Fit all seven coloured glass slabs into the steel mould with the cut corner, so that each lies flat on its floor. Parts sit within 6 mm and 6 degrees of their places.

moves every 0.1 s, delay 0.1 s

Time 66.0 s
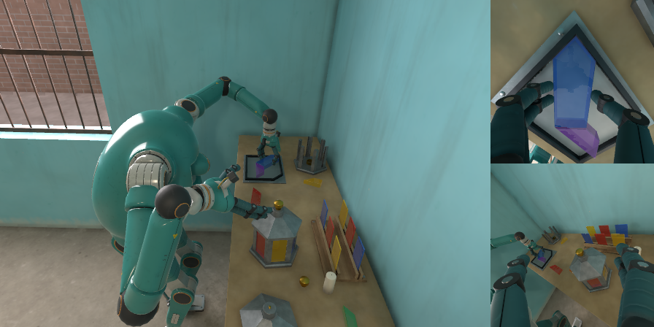C532 R506619408568535565552541425126t500425646i512574647m488574647e441668358 L533697574502600502569500428057t500537645i512463647m488464647e476617619

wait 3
L500497500
L500493500t500499500i500501500m500501500
L500482498e498491500
L499473494499499498500e494486501
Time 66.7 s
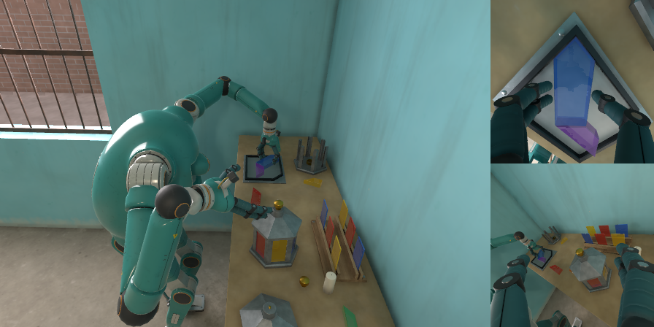C532 R506619408568535565552541425126t500425646i512574647m488574647e441668358 L533696574502600502569500428059t500538645i512462647m488462647e476617620

L496474483496496495500
L493480470492492492500
L490490457489488491500
L489496447488486492500
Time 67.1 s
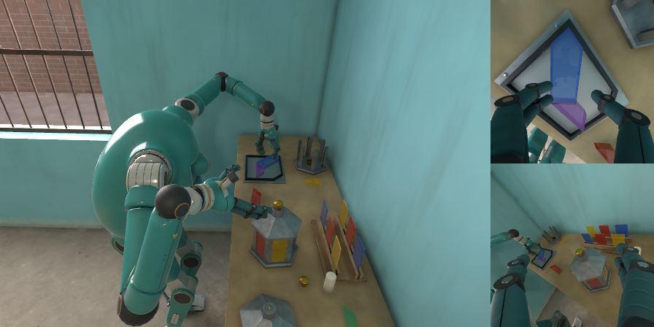C532 R506619408568535565552541425126t500425646i512574647m488574647e441668358 L531685566509599496573490433058t500538645i512463647m488463647e473612620

L488500441489485496500
L489500440490485501500e531510486
L489500440493485505500
L489500439496484507500
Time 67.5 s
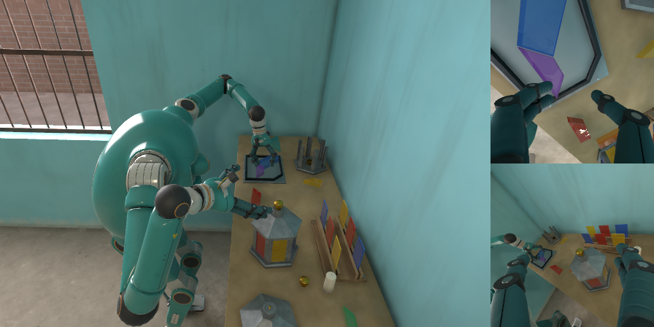C532 R506619408568535565552541425126t500425646i512574647m488574647e441668358 L525684541518597483585476453058t500538645i512463647m488463647e480615617

L490500439500484509500
L490500440504484511500e558511444
L491503443508485511500e554506434
L492506449511487510500
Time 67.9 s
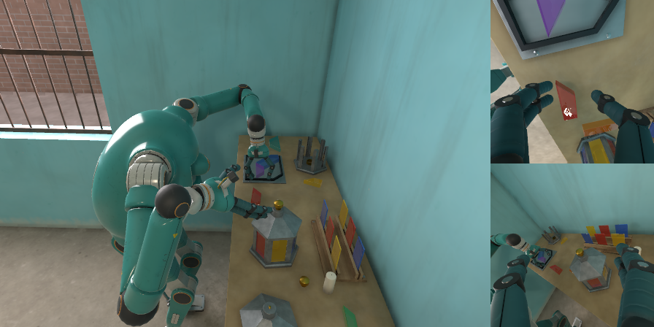C532 R506619408568535565552540424126t500425646i512574647m488574647e441668358 L519684515509599487596488475058t500538645i512463647m488463647e503621597

L494510466508491507500
L497512484504496504500
L499511496
L499507499
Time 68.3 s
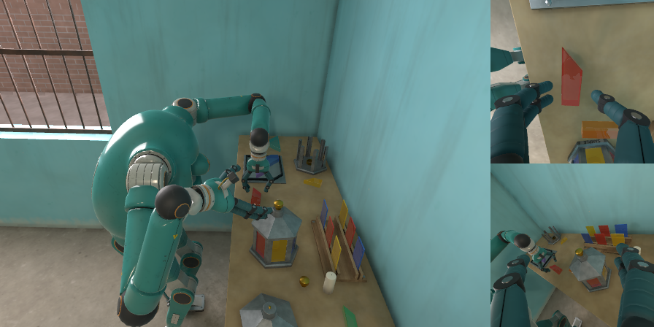C532 R506619408568535565552541425126t500425646i512574647m488574647e441668358 L516687501500600500599500487058t500538645i512463647m488463647e515624576

L500504500
hold
hold
hold
